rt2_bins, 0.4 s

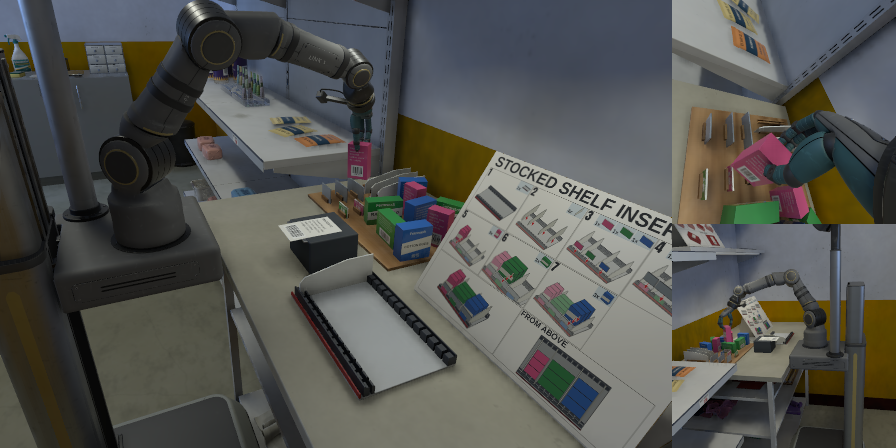R 564 70 191, 0 -1 -100, 72 69 -1, 26, tips 13 19 104, 18 58 105, 4 58 105. Base. Camera 45 -867 495, 40 81 -44, 90 -43 3

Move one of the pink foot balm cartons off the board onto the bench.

0 81 135 109 129 127 224 219 128 128 128 128 128 128 128 128 128 128 128 128
